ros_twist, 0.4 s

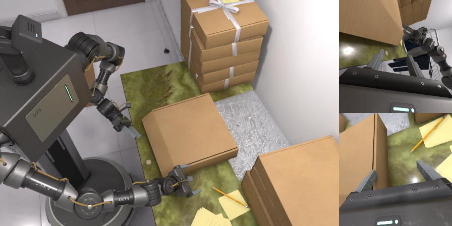R 611 174 83, 31 68 -67, 81 -56 -20, 110. L 270 234 82, 96 -21 -20, 5 -56 82, 63. Camera 844 -375 1491, -29 47 -83, 86 50 -2

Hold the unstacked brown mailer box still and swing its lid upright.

right_twist: {linear: {x: 0.000, y: 0.000, z: 0.000}, angular: {x: 0.00, y: 0.00, z: 0.00}}
right_gripper: {position: 0.110}
left_twist: {linear: {x: 0.084, y: -0.049, z: 0.002}, angular: {x: -0.52, y: -0.03, z: 0.47}}
left_gripper: {position: 0.075}
